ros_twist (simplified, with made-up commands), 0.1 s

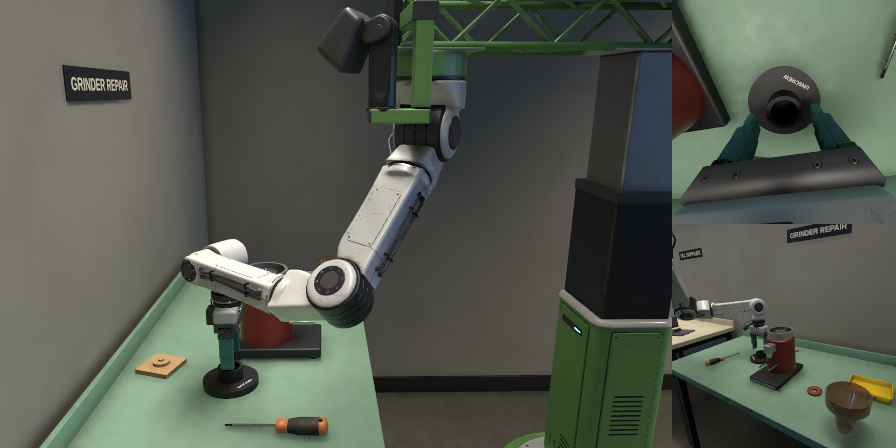R 742 -32 71, 0 0 -100, 0 100 0, 72. Base. Camera 541 1062 640, -3 -97 -24, -100 3 0

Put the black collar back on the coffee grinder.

twist: {linear: {x: 0.006, y: 0.004, z: -0.102}, angular: {x: 0.00, y: 0.00, z: 0.00}}
gripper: {position: 0.072}
cmd_vel: {linear: {x: 0.000, y: 0.000}, angular: {z: 0.00}}
